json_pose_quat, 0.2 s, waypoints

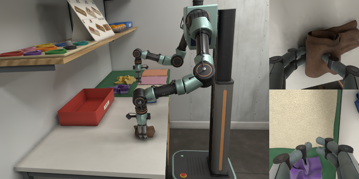R 484 -241 104, 0 0 -100, 1 100 0, 8, tips 0 -13 145, 12 12 147, -12 11 146. L 366 452 25, -1 -25 -97, -3 -97 25, 34, tips 0 26 145, 12 -25 147, -12 -25 147. Base. Camera 207 1479 630, 17 -93 -32, -98 -16 -7
{"right": {"position": [0.484, -0.241, 0.104], "rotation": [0.001, 0.006, 1.000, 0.000], "gripper": 0.008, "thumb": [0.000, -0.013, 0.145], "index": [0.012, 0.012, 0.147], "middle": [-0.012, 0.011, 0.146]}, "left": {"position": [0.366, 0.452, 0.025], "rotation": [0.125, 0.992, -0.016, -0.003], "gripper": 0.034, "thumb": [0.000, 0.026, 0.145], "index": [0.012, -0.025, 0.147], "middle": [-0.012, -0.025, 0.147]}, "base": [0.000, 0.000, 0.000]}

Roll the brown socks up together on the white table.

{"right": {"position": [0.485, -0.241, 0.104], "thumb": [0.000, -0.013, 0.146], "index": [0.012, 0.012, 0.146]}, "left": {"position": [0.364, 0.448, 0.023], "rotation": [0.178, 0.984, -0.016, -0.002], "gripper": 0.020, "thumb": [0.000, 0.020, 0.145], "index": [0.012, -0.017, 0.147], "middle": [-0.012, -0.017, 0.147]}}
